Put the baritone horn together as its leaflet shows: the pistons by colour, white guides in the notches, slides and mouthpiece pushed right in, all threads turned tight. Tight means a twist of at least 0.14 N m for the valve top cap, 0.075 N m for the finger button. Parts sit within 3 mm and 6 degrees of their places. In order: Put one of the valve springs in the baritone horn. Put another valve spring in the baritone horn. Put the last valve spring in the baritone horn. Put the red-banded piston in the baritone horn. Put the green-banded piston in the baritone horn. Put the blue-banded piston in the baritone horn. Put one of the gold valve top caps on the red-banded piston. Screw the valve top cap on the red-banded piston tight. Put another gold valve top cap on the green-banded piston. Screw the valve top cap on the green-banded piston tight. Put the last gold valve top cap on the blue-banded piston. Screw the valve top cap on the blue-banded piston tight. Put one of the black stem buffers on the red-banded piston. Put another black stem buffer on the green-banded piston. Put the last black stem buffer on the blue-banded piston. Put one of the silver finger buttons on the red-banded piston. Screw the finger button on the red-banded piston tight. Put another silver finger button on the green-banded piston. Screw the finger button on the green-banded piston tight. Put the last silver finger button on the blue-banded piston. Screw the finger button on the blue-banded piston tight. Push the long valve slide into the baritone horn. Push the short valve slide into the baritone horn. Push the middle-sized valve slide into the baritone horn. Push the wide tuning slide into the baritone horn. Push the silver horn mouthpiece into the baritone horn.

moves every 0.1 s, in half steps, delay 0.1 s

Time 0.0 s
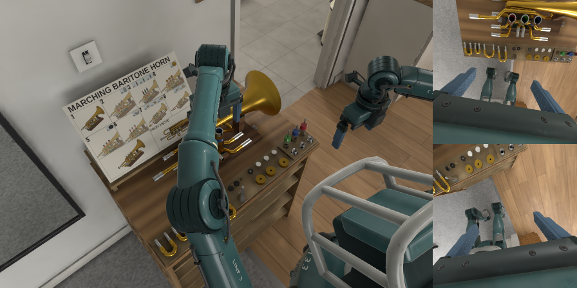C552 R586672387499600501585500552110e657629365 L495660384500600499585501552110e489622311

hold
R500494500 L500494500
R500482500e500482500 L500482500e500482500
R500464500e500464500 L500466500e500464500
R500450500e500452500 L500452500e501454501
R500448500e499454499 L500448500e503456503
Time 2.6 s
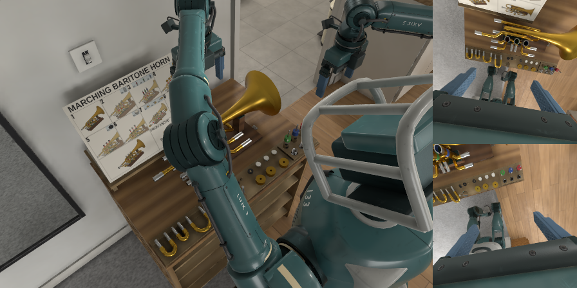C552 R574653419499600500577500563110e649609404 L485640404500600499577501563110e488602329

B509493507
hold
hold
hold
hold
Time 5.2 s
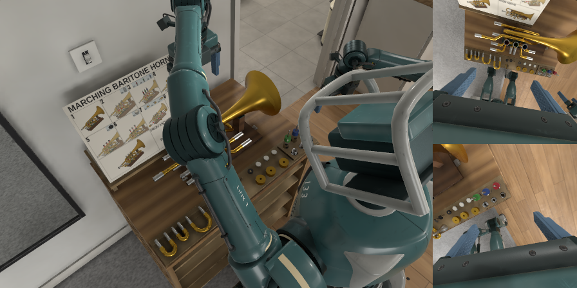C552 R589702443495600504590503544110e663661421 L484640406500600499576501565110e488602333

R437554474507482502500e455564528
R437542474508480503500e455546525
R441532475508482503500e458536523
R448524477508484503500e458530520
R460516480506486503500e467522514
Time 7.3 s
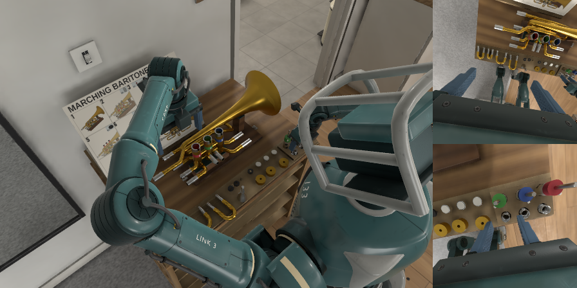C552 R567743435488598513577501564044e648686426 L471663374500600500576500565110e463608299

L466570414500500500500e458564414
L466570414e462576415
L466570414e469582414
L466570414e476588416
L466572414e486594415
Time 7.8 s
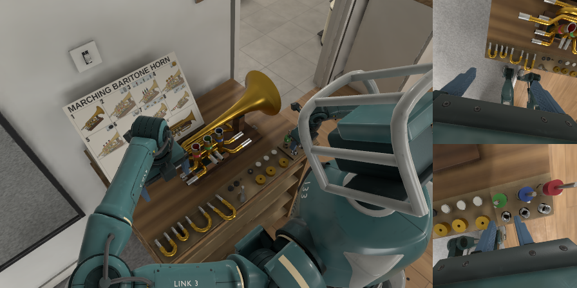C552 R567743435488598513577501564037e648687426 L462681352500600500576500565110e453625277

L468572418
L475566435
L482560451
L490536474
L496514490
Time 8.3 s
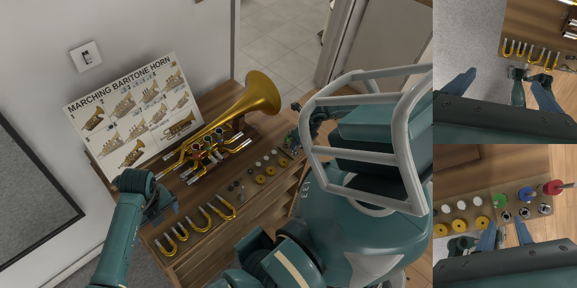C552 R567743435488598513577501564037e648686426 L455699333500600500576499564110e453645258

hold
L501500501
R500504500
R501522501
R503542500503500500500
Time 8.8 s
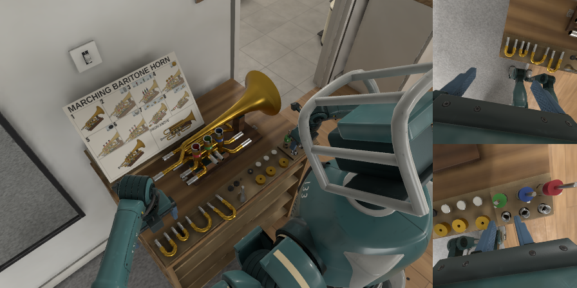C552 R567744435488598513577501564037e648687426 L455700332500600500577500564110e453646257

R501550499
R501546499
R500528500
R500510500
hold
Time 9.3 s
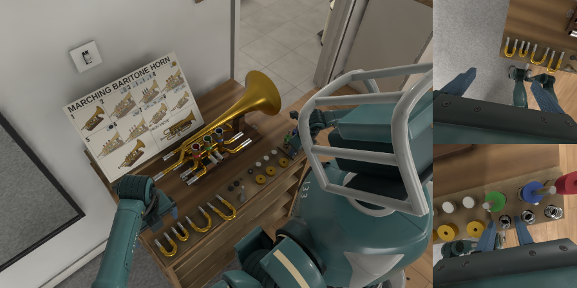C552 R567754435489598514577500564037e648690425 L455700332500600500576500564110e453646257

R500500500500500500481
hold
hold
hold
hold
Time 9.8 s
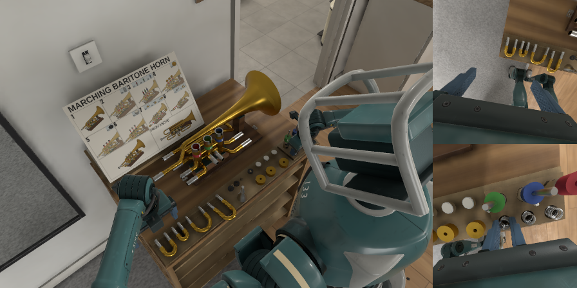C552 R567754435488598514577500564020e648690425 L455700332500600500577500564110e453646257

hold
R499470499500500500496
R496440498
R482420498
R465422494
R442428491
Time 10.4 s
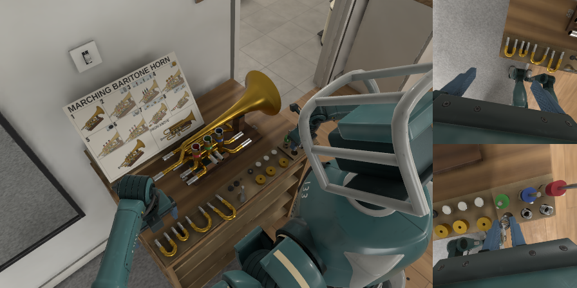C552 R566744434488598514577500564020e647688426 L455700332500600500577500564110e453646257

R425440487
R410452483
R403462481
R400466481e382510520
R402468482e392478524
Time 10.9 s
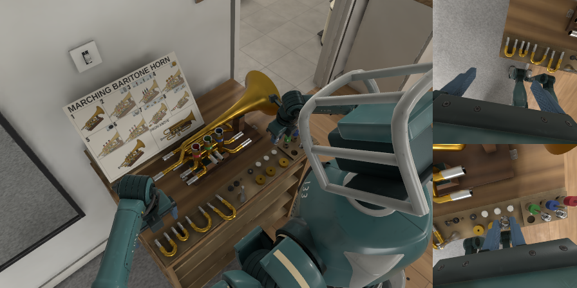C552 R543728430489598514577500564020e624694433 L455700332500600500576500564110e453646257

R400468481501500501500e396452526
R400468481e399450518
R400466481e396452506
R402468482e401458496
R402466482501500501500
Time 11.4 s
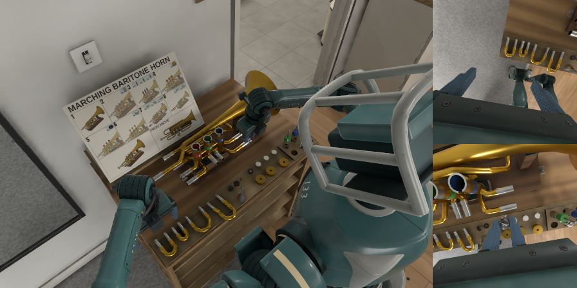C552 R520721426489598514577500564020e596685438 L455700332500600500576500564110e453646257

R400466481
R400466481
R400468481
R397470481
R403474481
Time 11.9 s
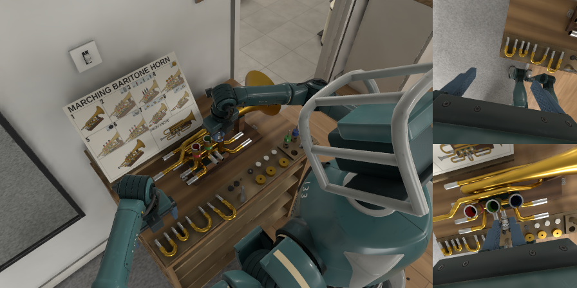C552 R491711420489598514577500564020e570676431 L455700332500600500576500564110e453646257

R416486483
R437500488
R465506494
hold
R499502501501500501500
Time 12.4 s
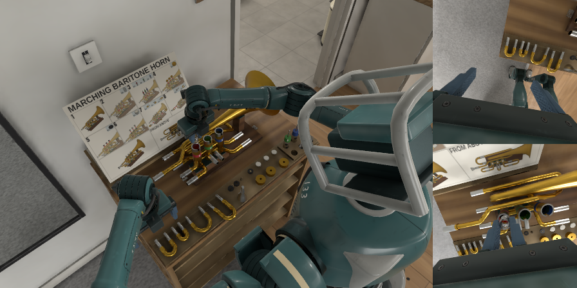C552 R475709417489598514577500564020e554670420 L454700332500600500577500564110e453646257

R501502501
R500504500
R500516494496500498500
R500530489
R499538490496500498500
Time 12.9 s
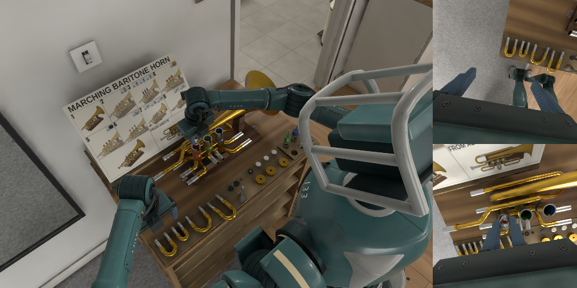C552 R475711417488598513577501564020e554671420 L455700332500600500577500564110e453646257

R499536496499500499510
R500524500500500500509
hold
hold
hold
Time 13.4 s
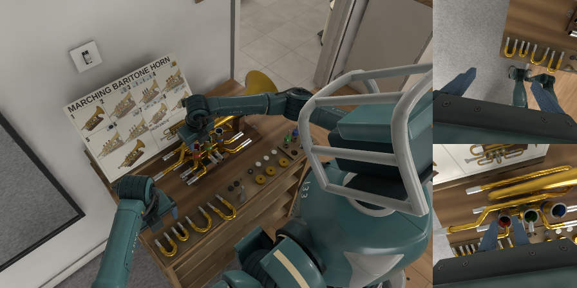C552 R475718415489599512577501564029e554674419 L455700332500600500576500564110e453646257

hold
hold
hold
R503496500
R514482503
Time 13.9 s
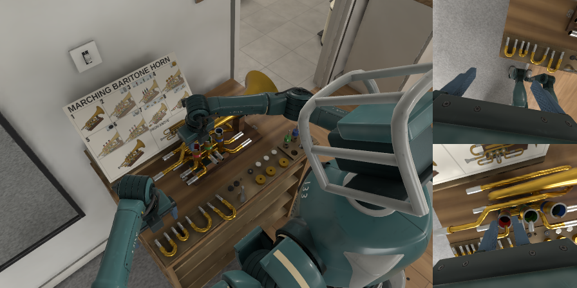C552 R475718415489599512577501564029e554674419 L455700332500600500576500564110e453646257

R532470508500500500507e525500524
R562478516e549510541
R585498524e573524552
R602514528
R605518528
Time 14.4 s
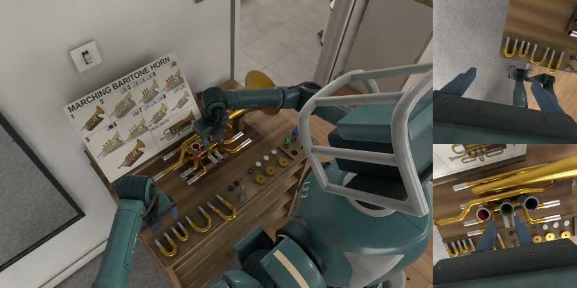C552 R486713418488599513577501564036e564676427 L454700332500600500577500564110e453646257

R608520528
R609520529
R611520528
R608518528
R608518528e610512512
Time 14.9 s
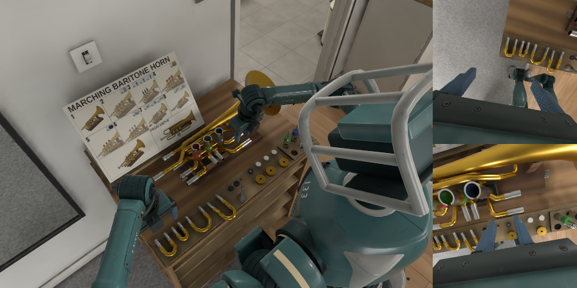C552 R517718426488598513577501564036e591681438 L455700332500600500577500564110e453646257

R608520528
R609520529
R609518529
R608518528
R605520528
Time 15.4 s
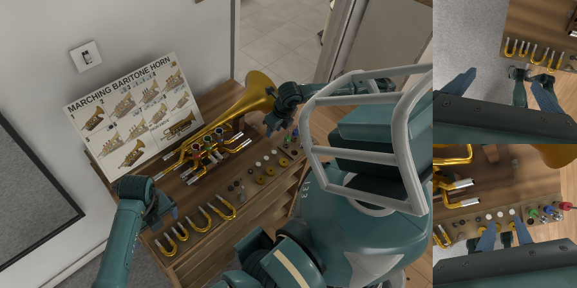C552 R545723434488598513577501564036e622681439 L455700332500600500577500564110e453647257

R605522528
R602530528500500500500
R594548525
R577566518
R552574512
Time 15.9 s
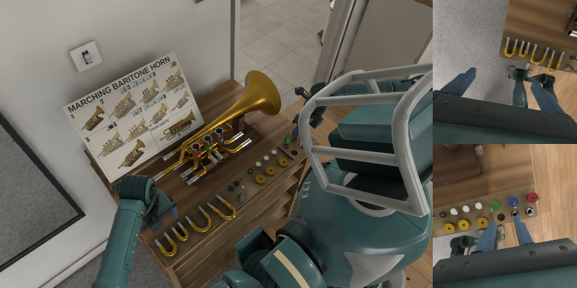C552 R569730440488598514577500564036e650673430 L455700332500600500577500564110e453647257

R525566507
R508542503
hold
hold
hold
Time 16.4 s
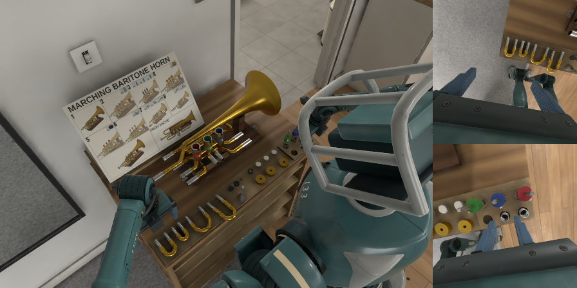C552 R576743442489598514577500564036e655672426 L455700332500600500576500564110e453646257

hold
R499522499
R499542499
R499552499501500501500
R500544500
R501528499
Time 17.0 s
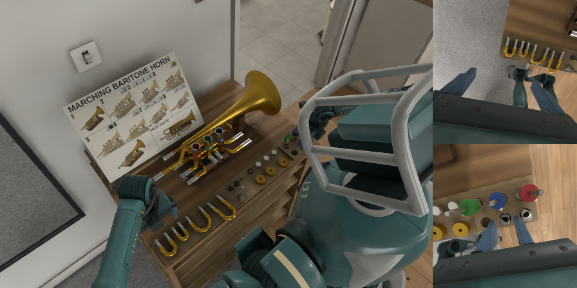C552 R576750442488598514577500564036e654675427 L455700332500600500577500564110e453646257

hold
hold
R500500500500500500482
hold
hold
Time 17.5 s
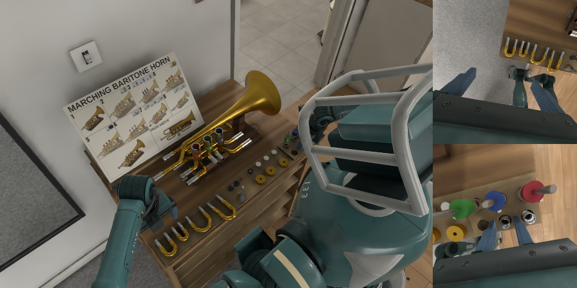C552 R576754442488598515577500564031e653676427 L455700332500600500577500564110e453646257

hold
R500500500500500500496
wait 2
R499468501
R499434501
R493404501
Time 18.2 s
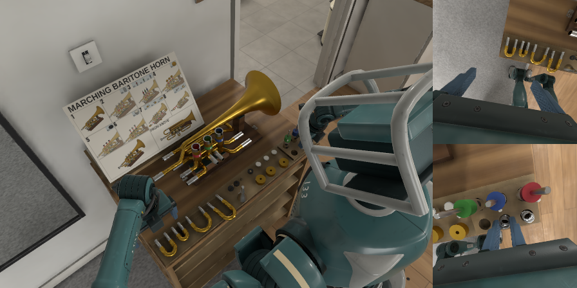C552 R576750442488598515577500564020e654675427 L455700332500600500576500564110e453646257

R487396498
R472396496
R456402491499500499500
R433420486
R414442484e406526546
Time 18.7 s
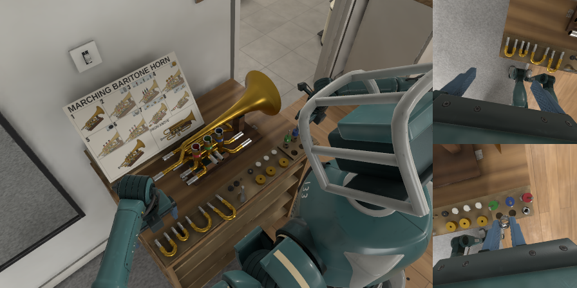C552 R570726441488598515577500564020e652671429 L455700332500600500576500564110e453646257

R400464481e389528546
R393480479
R392490478
R392490478
R393488479
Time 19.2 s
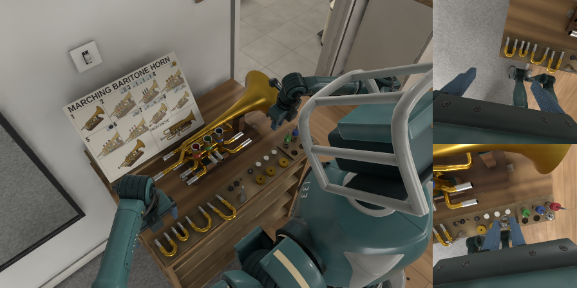C552 R542716435488598513577500564020e624678439 L455700332500600500576500564110e453646257

R392488478
R392490478
R392490478
R390488476
R392488478
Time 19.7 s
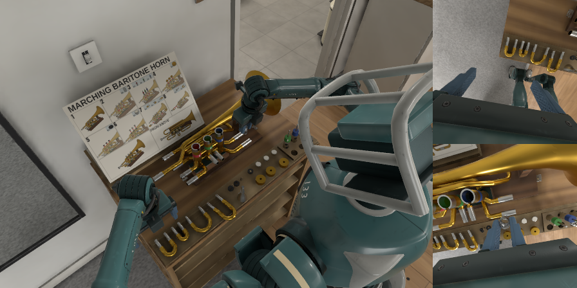C552 R514714430489599513577500564020e594679439 L455700332500600500577500564110e453646257

R392488478
R393488479
R407490483
R427492486
R458496493
